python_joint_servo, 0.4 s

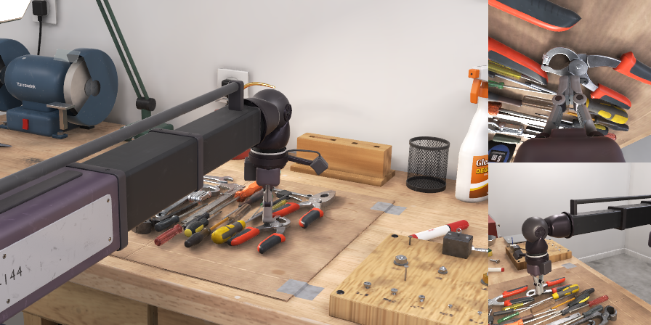R joints -93 180 190 0 -90 66, 4 848 23, 0 0 -100, 45 -89 0, 0. Torso joints 600. Camera 620 -369 558, -46 84 -30, 88 48 1
arm.servo_j([-1.625, 0.180, 0.190, -0.001, -1.567, 1.159])
arm.gripper.move(0.000)
torso.move(0.600)

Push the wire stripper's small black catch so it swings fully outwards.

arm.servo_j([-1.632, 0.179, 0.188, 0.000, -1.573, 0.835])
